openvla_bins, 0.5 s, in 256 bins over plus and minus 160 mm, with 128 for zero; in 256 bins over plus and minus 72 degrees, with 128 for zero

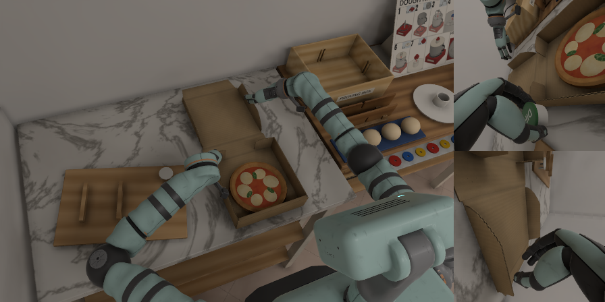R 94 -182 1249, -32 -12 94, -92 27 -28, 21, tips 12 22 105, 18 56 105, 4 57 105. L -54 54 1061, -27 43 86, -42 75 -51, 32, tips 12 -16 104, 18 -59 105, 3 -60 105. Base. Camera 1009, 9 -55 -83

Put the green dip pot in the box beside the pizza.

129 128 128 128 128 128 68 128 128 128 128 128 128 128 128 128 166 104 163 134 114 144 52 129 127 128 128 128 128 128 128 128 128 128 128
